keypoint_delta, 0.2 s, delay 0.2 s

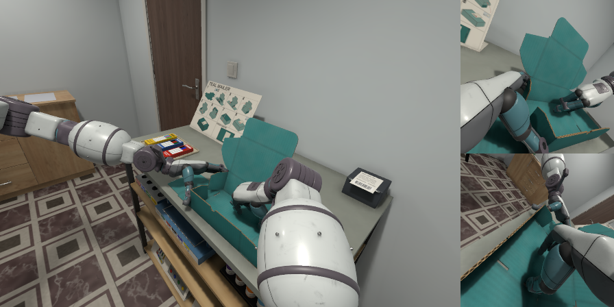R 86 487 484, 15 97 20, -76 -2 64, 41, tips 22 16 153, 21 101 154, 8 54 93. L -39 471 577, 61 46 -65, -74 3 -67, 119, tips 19 36 137, 29 -157 132, 6 -148 141. Base. Camera 509, 3 48 88, 100 -5 0

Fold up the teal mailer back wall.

R499512504489501507513502487t504512500i500501500m500500500 L497502504508499502503495507t500498502i500502501m500500501 B500500500
